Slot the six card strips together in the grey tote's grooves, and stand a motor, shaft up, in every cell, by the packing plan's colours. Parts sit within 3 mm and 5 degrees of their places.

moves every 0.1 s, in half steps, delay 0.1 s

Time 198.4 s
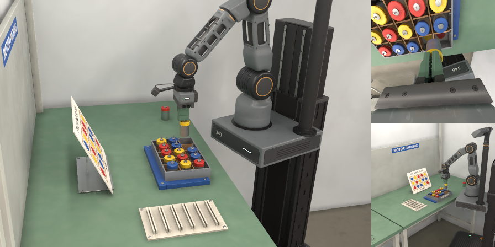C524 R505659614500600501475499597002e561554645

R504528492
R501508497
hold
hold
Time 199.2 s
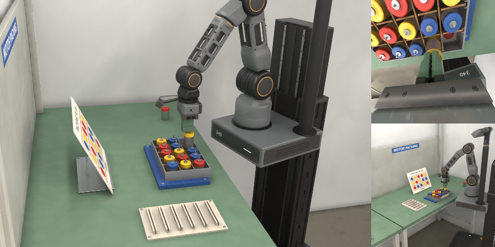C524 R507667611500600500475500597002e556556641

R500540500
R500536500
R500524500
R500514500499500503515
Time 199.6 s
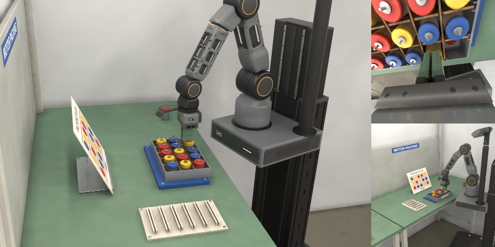C524 R507676611500600500475500597002e549558637

R500506500
hold
hold
hold
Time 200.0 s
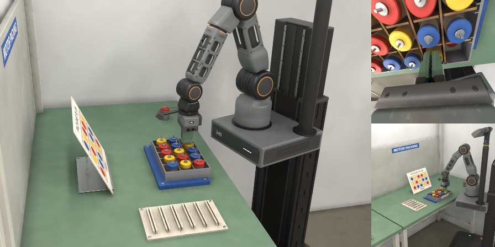C524 R507678611499600500475500597002e548558636

hold
hold
hold
R499476503
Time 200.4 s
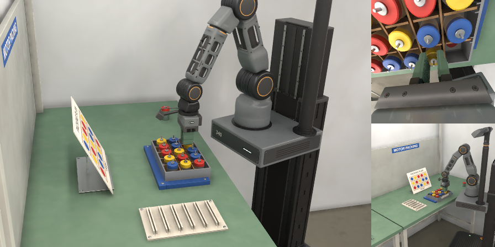C524 R508678611499600500475500597017e548558636

R497454509
R492452534
R483464562
R476480583
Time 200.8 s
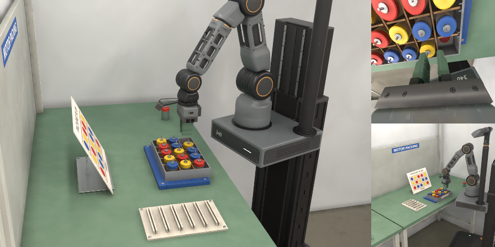C524 R507671615499600500475500597017e554556641

R472492595502500499500
R471498601
R472500603
R474500602
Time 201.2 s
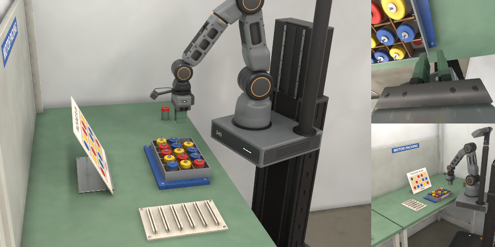C524 R500668637499600500475500597017e556555647

R473500600
R471502601502500499500
R471502601
R474502602
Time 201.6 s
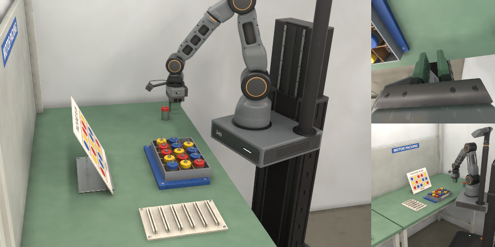C524 R494668659500600500475500597017e552556652

R474502602
R471502601
R471502601
R473502600
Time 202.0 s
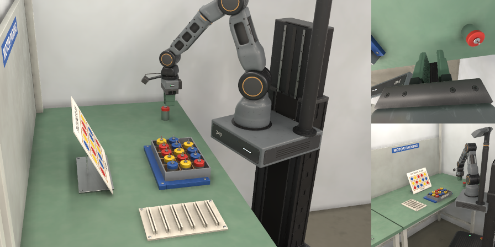C524 R488668681500600500475500597017e545558659

R475502596
R479510574
R486518550
R492514524
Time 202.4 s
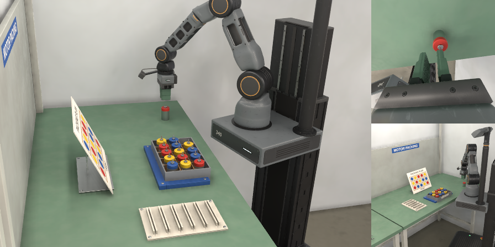C524 R483669699500600500475500597017e539563668

hold
hold
hold
R497516502
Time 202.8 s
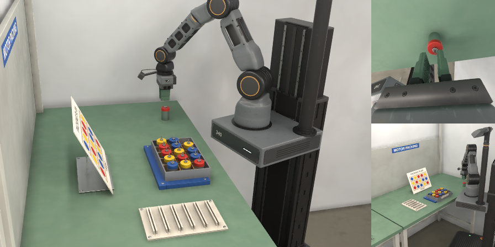C524 R483670701500600501475499597017e537564670

R493532504
R495540503
R498536501
R502522499
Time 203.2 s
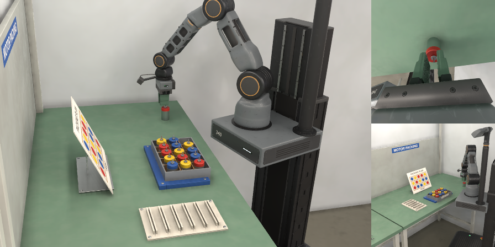C524 R482677702500600501475499597017e533567672

hold
hold
R500498500500500500483
hold
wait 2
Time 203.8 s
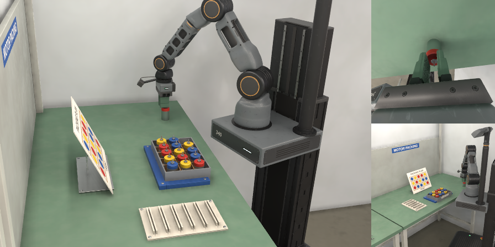C524 R482678702500600501475499597017e532568673

hold
hold
hold
hold
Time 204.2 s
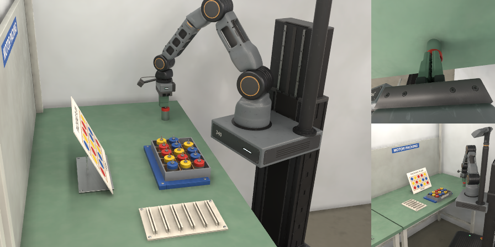C524 R482678702500600501475499597002e532568673

R500472500
R499442498
R502418489
R507408474
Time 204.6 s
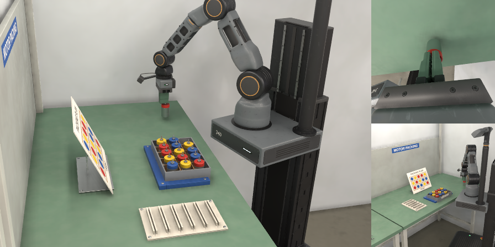C524 R482672702500600501475499597002e535565671

R515422447
R523446422
R524472407
R525490401
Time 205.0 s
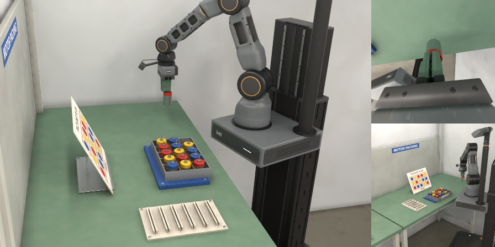C524 R485656690499600501475499597002e547558661

R528496397
R528498397
R529500396
R529500396
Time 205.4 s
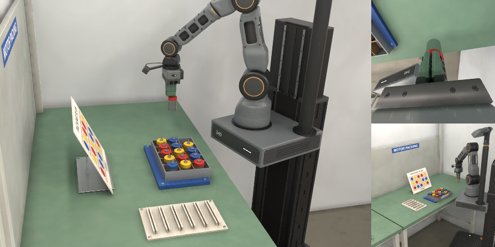C524 R491655668499600501475499597002e557555653

R529500399
R529500399
R528500397
R528504397
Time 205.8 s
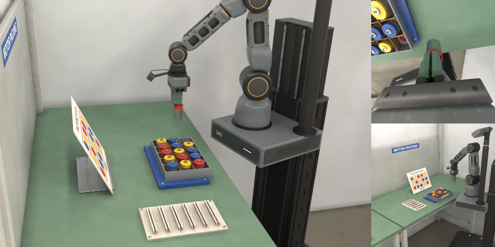C524 R498655646499600501475499597002e564554650

R527516403
R524530417
R515540447
R508544476
